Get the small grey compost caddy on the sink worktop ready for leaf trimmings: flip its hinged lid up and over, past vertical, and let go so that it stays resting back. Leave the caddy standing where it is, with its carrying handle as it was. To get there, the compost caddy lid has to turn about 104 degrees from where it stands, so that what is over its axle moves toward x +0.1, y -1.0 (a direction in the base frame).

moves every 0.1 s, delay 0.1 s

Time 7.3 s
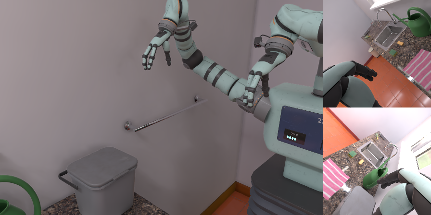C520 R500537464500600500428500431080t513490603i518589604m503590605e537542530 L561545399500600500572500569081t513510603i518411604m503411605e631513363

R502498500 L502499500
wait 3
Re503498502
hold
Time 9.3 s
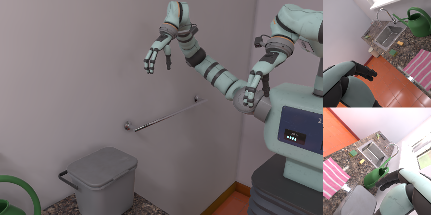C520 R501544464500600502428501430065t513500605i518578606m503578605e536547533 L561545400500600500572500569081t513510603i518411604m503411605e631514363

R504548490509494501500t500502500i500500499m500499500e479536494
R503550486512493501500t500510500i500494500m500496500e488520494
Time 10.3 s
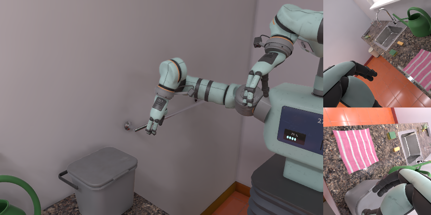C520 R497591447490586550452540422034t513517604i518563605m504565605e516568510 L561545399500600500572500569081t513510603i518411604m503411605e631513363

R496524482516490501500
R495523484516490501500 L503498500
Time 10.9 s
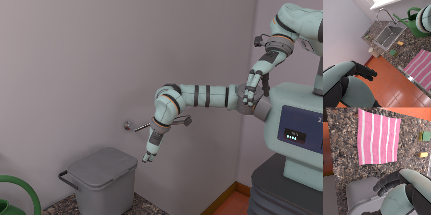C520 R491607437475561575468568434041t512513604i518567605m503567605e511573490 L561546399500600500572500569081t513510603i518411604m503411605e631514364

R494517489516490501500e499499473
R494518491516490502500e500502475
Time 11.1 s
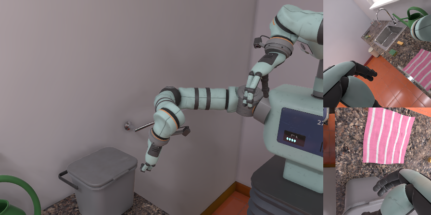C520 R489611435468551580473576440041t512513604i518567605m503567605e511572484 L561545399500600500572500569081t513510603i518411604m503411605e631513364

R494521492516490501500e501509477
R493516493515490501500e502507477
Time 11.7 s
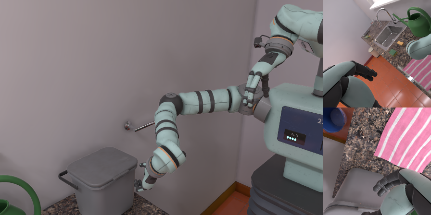C520 R483624431449519584482593468041t512513604i518567605m503567605e512578470 L561545399500600500572500569081t513510603i518411604m503411605e631514364

R494516500516490501500e505511486
R494516502516490501500e504514488
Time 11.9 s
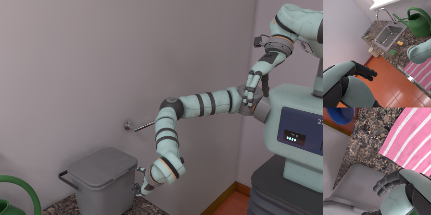C520 R481627431443508582484596478041t512513604i518567605m503567605e513580467 L561545399500600500572500569081t513510603i518411604m503411605e631513364

R493516503516490501500
R493516504516490500500
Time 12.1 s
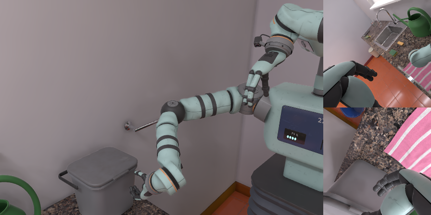C520 R479631431437498577484598489041t512513604i518567605m503567605e514584465 L561545399500600500572500569081t513510603i518411604m503411605e631514364

R494513505515490500500
R495512505513492501500
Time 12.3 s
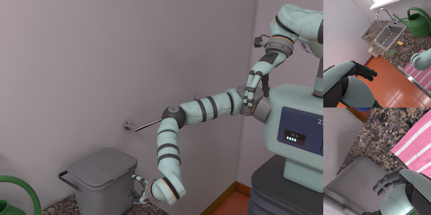C520 R476634432431489572485599500041t512513604i518567605m503567605e514588464 L561545399500600500572500569081t513510603i518411604m503411605e631514364

R496509505510493501500
R498506504507495500500
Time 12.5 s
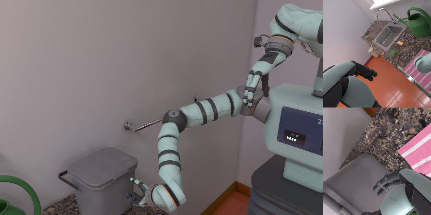C520 R475637433427482566484598509041t512513604i518567605m503567605e515590464 L561545399500600500572500569081t513510603i518411604m503411605e631514364

R500503503504497500500
R501500501
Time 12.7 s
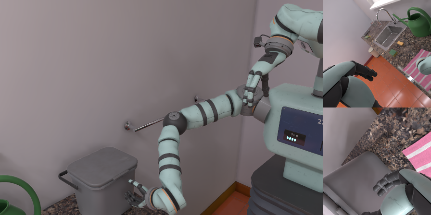C520 R474638433425479563484598513041t512513604i518567605m503567605e515591465 L561545400500600500572500569081t513510603i518411604m503411605e631513364

R501499500501499500500
hold
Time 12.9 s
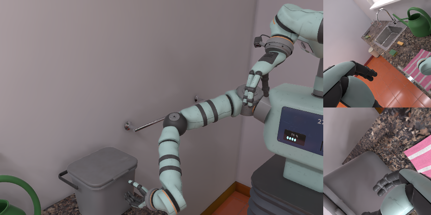C520 R474638433425479562483598513041t512513604i518567605m503567605e515592465 L561545400500600500572500569081t513510603i518411604m503411605e631514364

R502498500
hold
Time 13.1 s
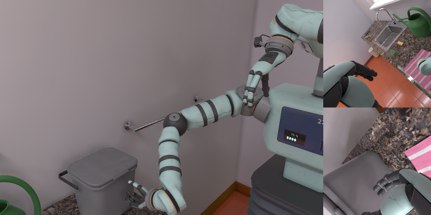C520 R474639433424479562484598514041t512513604i518567605m503567605e515592465 L561545399500600500572500569081t513510603i518411604m503411605e631514364

R498497503
R493496506
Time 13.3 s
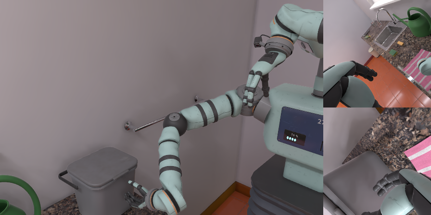C520 R473638434424478562483598514041t512513604i518567605m503567605e515592465 L561545399500600500572500569081t513510603i518411604m503411605e631514364

R491496509
R490497510
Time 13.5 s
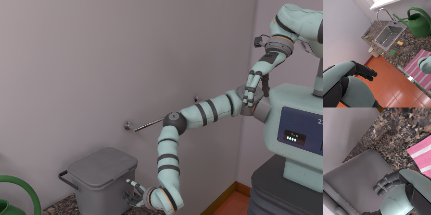C520 R471638436425478562483598514041t512513604i518567605m503567605e515591467 L561545399500600500572500569081t513510603i518411604m503411605e631514364

R490499509500501500500
R489498509
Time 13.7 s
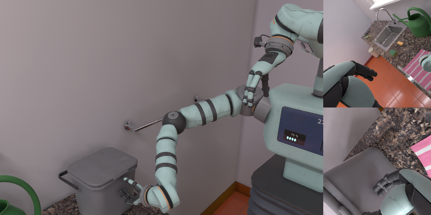C520 R468638438425479562484598514041t512513604i518567605m503567605e514591468 L561545400500600500572500569081t513510603i518411604m503411605e631514364

R487498510500502501500
R485498511
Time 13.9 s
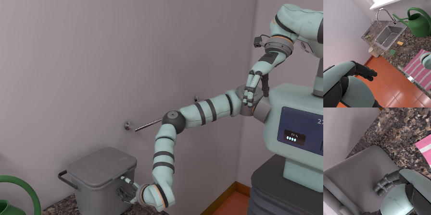C520 R465638440426478564483598514041t512513604i518567605m503567605e514591469 L561545399500600500572500569081t513510603i518411604m503411605e631514364

R484498511500502500500
R485498511
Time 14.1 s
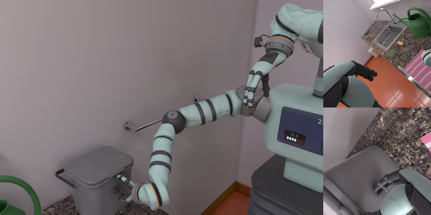C520 R461638442427478565484598514041t512513604i518567605m503567605e514591470 L561545399500600500572500569081t513510603i518411604m503411605e631514364

R488498510500501500500
R491498508
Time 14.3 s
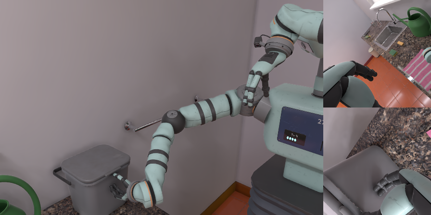C520 R458638444427478565484598515041t512513604i518567605m503567605e514591471 L561545399500600500572500569081t513510603i518411604m503411605e631514364

R494498506500501500500i500500501
R495497506
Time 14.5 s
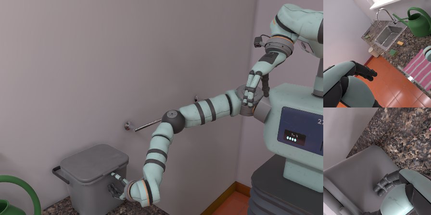C520 R457638444428479566485598514041t512513604i517566605m504566605e514591471 L562545399500600500572500569081t513510603i518411604m503411605e631514364

R495497507m500501501
hold
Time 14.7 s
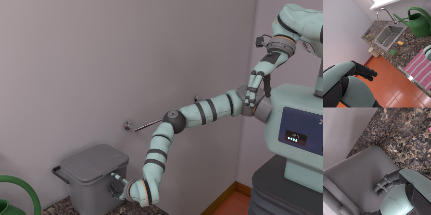C520 R457638444428479566485598514041t512512604i518566605m504567605e514591471 L562545398500600500572500569081t513510603i518411604m503411605e631514364

hold
Rt500497501i500504501m500503500
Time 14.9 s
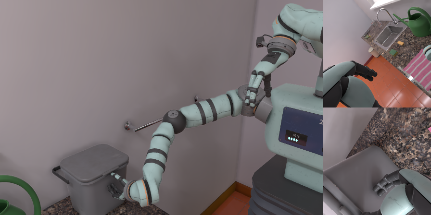C520 R457638444428480566485598514041t512512604i518566605m504566605e514591471 L562545399500600500572500569081t513510603i518411604m503411605e631514364

R494497508t500491500i500512500m500510500 L499499503
Rt501486500i500520499m500518499
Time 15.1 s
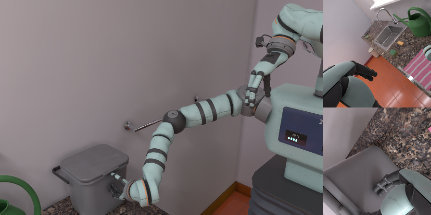C520 R457638444428480566485598514043t512511605i518566605m504568605e514591471 L562545399500600500572500569081t513510603i518411604m503411605e631514364

R494497509501500501500t501484500i500523499m500520499
R493498509500500501500t501482499i500525497m500519499
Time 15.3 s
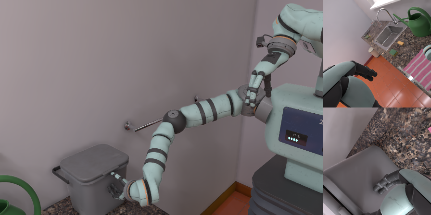C520 R458637444428480566485598514059t513503605i518570606m504579605e514591471 L563545398500600500572500569081t513510603i518411604m503411605e631514364

R492500510t500492499i500524495m500513498
R491501511500500500500i500518494m500499500
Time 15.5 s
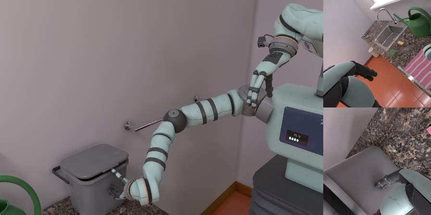C520 R457637444428481566486598512079t513495604i518587605m504586603e514591471 L563545398500600500572500569081t513510603i518411604m503411605e631514364

Rt500507501i500499500m500498502
Rt500517502i500489503m500495503
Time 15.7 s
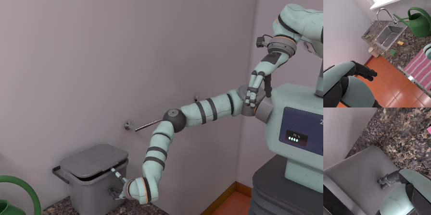C520 R457638444427483566487598512080t513492603i518591604m504584603e514591472 L562545399500600500572500569081t513510603i518411604m503411605e631514364

Rt500524502i500483504m500494503
Rt500521502
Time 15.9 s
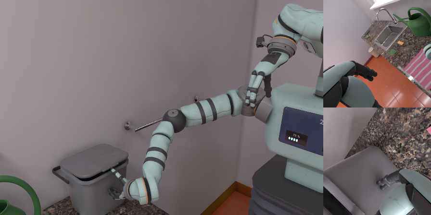C520 R457638444427482566486598512071t513497604i517581607m504581604e514591471 L562545398500600500572500569081t513510603i518411604m503411605e631514364

Rt500516501i500494500
Rt500511501i500499500
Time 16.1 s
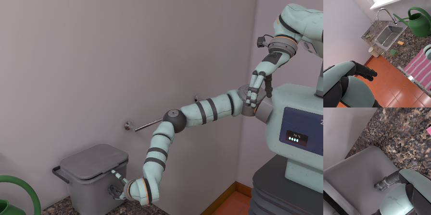C520 R457638444427481566486598512065t513500605i517575608m504580605e514591471 L563545398500600500572500569081t513510603i518411604m503411605e631514364

R496499507498501498500t500509501i500502499m500498501
R503499500494501493500t499503501i500505499m500500501
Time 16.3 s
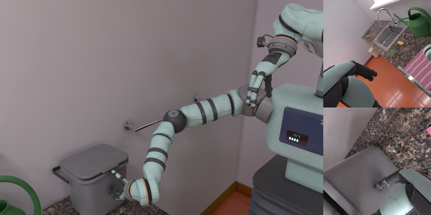C520 R458638444427483567487598511065t513499605i517574608m504580605e514591471 L562545398500600500572500569081t513510603i518411604m503411605e631514364

R507502497493500492500t500498500i500509498m500503500
R505506499495500494500t500496499i501510497m500505499
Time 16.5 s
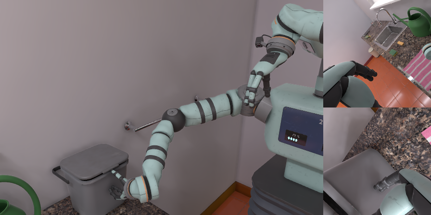C520 R459639443427490567493600506067t512499605i517576608m504580606e513590472 L561545399500600500572500569081t513510603i518411604m503411605e631514364

R502506501497500497500t501496499
R500502502t501498500 L503499499
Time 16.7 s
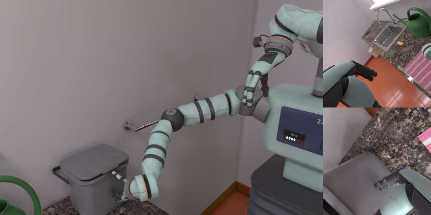C520 R458641444426494567495600504073t512495604i518580607m504583605e513590473 L561545400500600500572500569081t513510603i518411604m503411605e631514364

R501499501499500499500t500499500
hold
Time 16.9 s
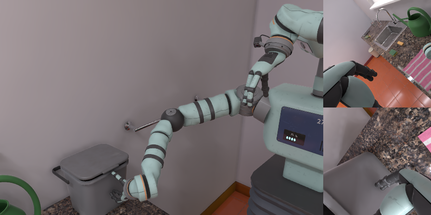C520 R458641444426495567496600504076t513494604i518580607m504584605e513590473 L561545399500600500572500569081t513510603i518411604m503411605e631514364

Rt500501500
R502498500
